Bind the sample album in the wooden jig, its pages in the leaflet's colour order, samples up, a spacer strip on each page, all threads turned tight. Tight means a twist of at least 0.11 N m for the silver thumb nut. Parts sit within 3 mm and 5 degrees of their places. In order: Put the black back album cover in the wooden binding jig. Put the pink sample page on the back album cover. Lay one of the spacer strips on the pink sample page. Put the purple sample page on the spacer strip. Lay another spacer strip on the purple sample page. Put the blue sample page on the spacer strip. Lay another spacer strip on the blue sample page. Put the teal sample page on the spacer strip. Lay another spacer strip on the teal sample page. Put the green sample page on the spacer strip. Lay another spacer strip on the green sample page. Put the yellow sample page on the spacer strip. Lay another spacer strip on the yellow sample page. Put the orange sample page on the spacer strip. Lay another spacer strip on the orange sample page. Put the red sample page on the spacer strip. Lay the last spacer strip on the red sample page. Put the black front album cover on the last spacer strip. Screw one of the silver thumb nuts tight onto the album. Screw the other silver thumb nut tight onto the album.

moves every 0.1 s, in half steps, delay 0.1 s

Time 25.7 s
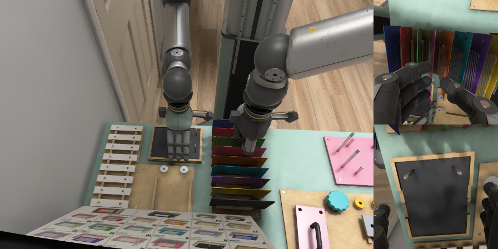C554 R487681369500600500494500400126t500424645i523574647m500574647r477574647e487621460 L529655347500599511493511401007t500512644i523488646m500488646r477488646e586542323

R462474505 L441536521494502500500t500492497i500504499m500504499r500504499
R473490505 L459538517496502502500t500502501i500499501m500499501r500498501
R489496503 L483536509t500499500i500501500m500501500r500501500
L500530503499500501500t500506502i500498501m500498501r500498501
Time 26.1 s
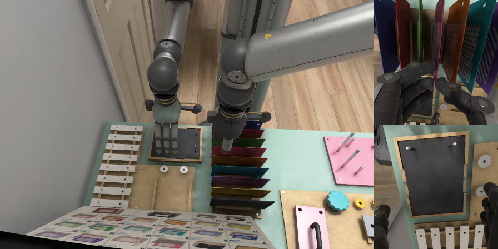C554 R479677369500600500494500400126t500424645i523574647m500574647r477574647e489621459 L518663351500600508492508401002t500509643i523489646m500489646r477489646e576549326

L504524501t500504502e493512504
L503514503
hold
hold
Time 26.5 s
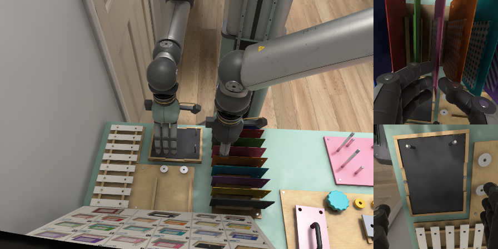C554 R479676369500600500494500400126t500424645i523574647m500574647r477574647e489621459 L519668351500600507492507401007t500513645i523488646m500488646r477488646e575551327

L501498501
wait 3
L503500500
hold
hold
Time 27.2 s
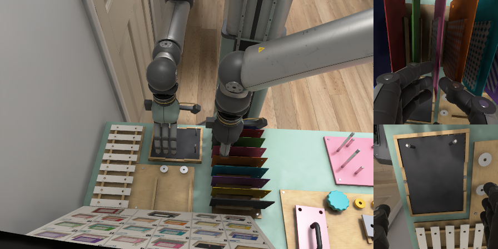C554 R479676369500600500494500400126t500424645i523574647m500574647r477574647e489621459 L519668351500600507492507401008t500514645i523488646m500488646r477488646e575551327

hold
Lt500496500i500503501m500503501r500502501
Lt500495500i500504501m500504501r500504501
Lt500495500i500505500m500505500
Lt500495500i500506500m500506500r500506500
Lt500496499i500503499m500503499r500503499
